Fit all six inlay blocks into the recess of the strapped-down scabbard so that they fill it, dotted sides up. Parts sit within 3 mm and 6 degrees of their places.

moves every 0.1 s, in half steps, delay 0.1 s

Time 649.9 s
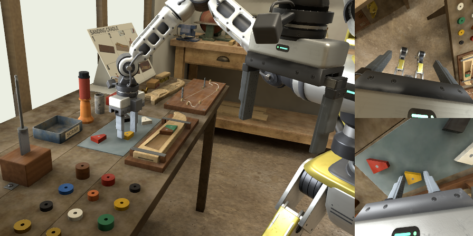C522 R464606473500600500553500585050e513499483 L533542348500600500443500582110e594499311

R500502500500500500490
R500500500500500500490
R500500500500500500490
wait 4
R500476500
R502452499500498500500
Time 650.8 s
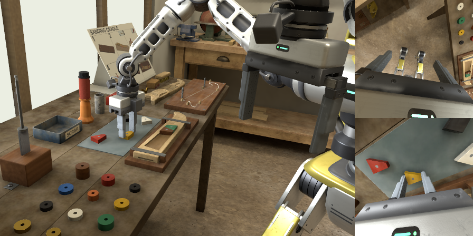C522 R464605473500600500553500585037e513499483 L533542348500600500443500582110e594499311

R509444495500486500500
R518452492502468499500e534476518
R531466487500442500500e537488534
R544482480500418500500e537494538
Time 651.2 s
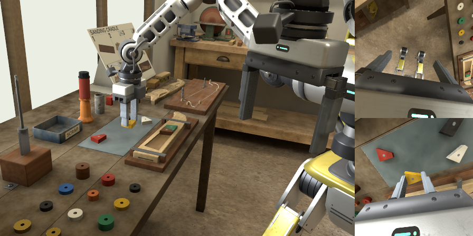C522 R467594472500600500538500592037e519493485 L533542348500600500443500582110e594499311

R552494478500404500500
R553498475500400500500
R555500475499398498500
R555500477499398498500
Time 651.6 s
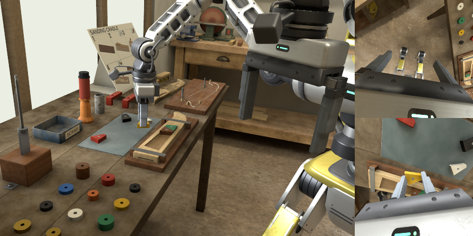C522 R478593467500600500470500595037e527493493 L533542348500600500443500582110e594499311

R553502477500402500500
R550506479500408500500
R542508481500424500500
R531508487499444498500e507504508
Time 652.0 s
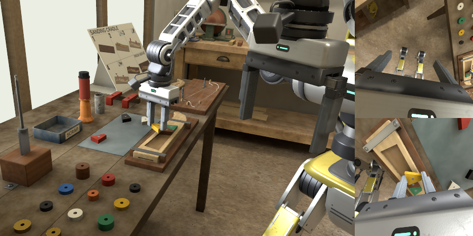C522 R489594463500600500415499553037e532494499 L533542348500600500443500582110e594499311

R520506491499464498500
R511502494499480498500
hold
R500500500
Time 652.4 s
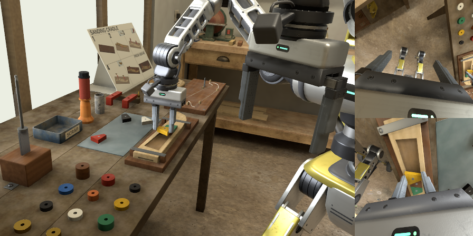C522 R492595461500600500405500531037e533495500 L533542348500600500443500582110e594499311

hold
hold
R500508500501500502500
R500514500
R502516499
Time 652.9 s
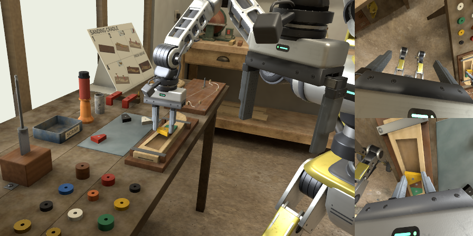C522 R492596461500600500405500531037e532495500 L533542348500600500443500582110e594499311

R501514502
R501510504
R502506506
R501504504
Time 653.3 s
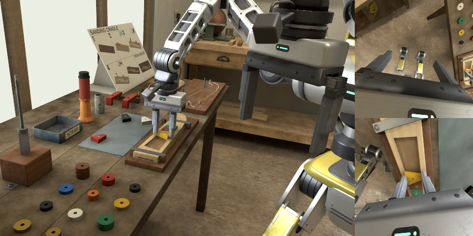C522 R493598461500600500405500532037e531496500 L533542348500600500443500582110e594499311

R501504502
hold
hold
R500502500500500500510
hold
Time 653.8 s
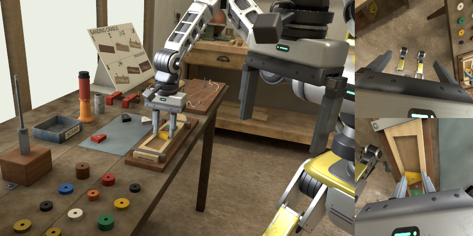C522 R493599462500600500405500532037e531496500 L533542348500600500443500582110e594499311

hold
hold
R500492500
R500478500
R494474500500508500504
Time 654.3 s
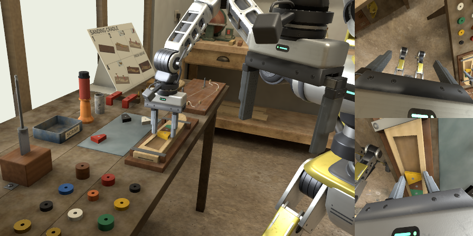C522 R493598462500600500405500532047e531496500 L533542348500600500443500582110e594499311

R481480500500524500500
R458490502500548500500
R436496503500574500500
R419500505500594500500e453506468
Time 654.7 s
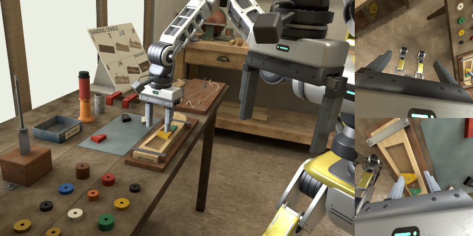C522 R488594462500600500412499548051e531495499 L533542348500600500443500582110e594499311

R411500505500604500500e447506457
R408500504500608500500e448508453
R406500505501608502500
R408504504501606502500
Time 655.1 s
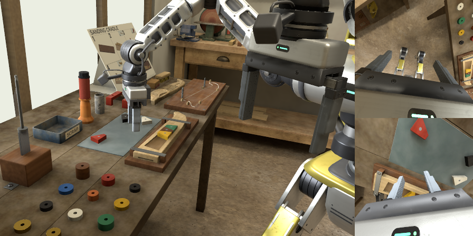C522 R468594463501600500477500597051e521497491 L533542348500600500443500582110e594499311

R413512505501602502500
R425520503501590502500
R439528502500570500500
R458526502500548500500
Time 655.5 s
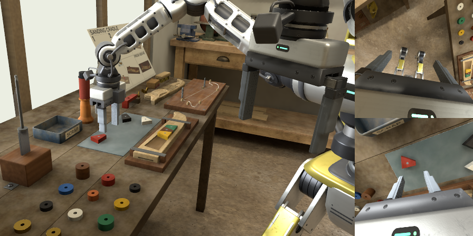C522 R451597463500600500545500589051e510502480 L533542348500600500443500582110e594499311

R475516502501528502500
R487506500501514502500
hold
hold
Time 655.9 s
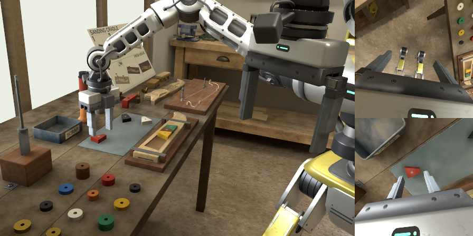C522 R446600463501600500562499579051e505506476 L533542348500600500443500582110e594499311

hold
hold
R501512502
R501524502
R501526502
